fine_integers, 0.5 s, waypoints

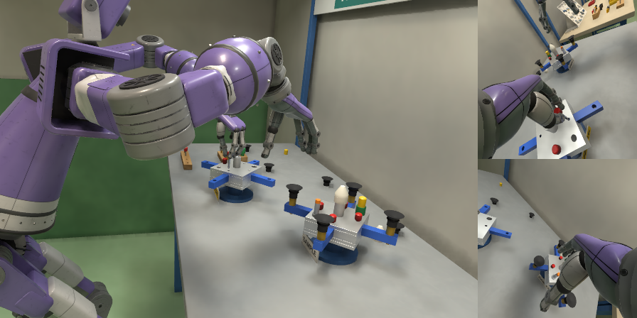R 433 -369 251, 0 0 -100, 100 0 0, 96, tips 15 -12 123, 21 106 124, 4 106 125, -13 107 122. L 466 -78 155, -1 -3 -100, -42 91 -3, 7, tips 15 -35 124, 24 -56 126, 5 -59 125, -10 -43 56. Base. Camera -81 -939 468, 53 79 -31, 84 -54 6
43287,-36882,25087,-22211,-22214,-21,9600,1495,-1200,12308,2111,10567,12423,396,10621,12530,-1254,10671,12162,46574,-7774,15537,6701,-30547,456,714,1536,-3508,12400,2418,-5579,12550,550,-5864,12496,-997,-4286,5570,0,0,0

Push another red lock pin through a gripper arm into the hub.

43367,-36948,25136,-22216,-22215,-11,9600,1493,-1193,12310,2112,10562,12425,394,10616,12531,-1256,10666,12164,46574,-7774,14337,6692,-30550,438,0,1683,-4485,12143,2280,-5102,12316,616,-5311,12304,-995,-4289,5562,2,12,1
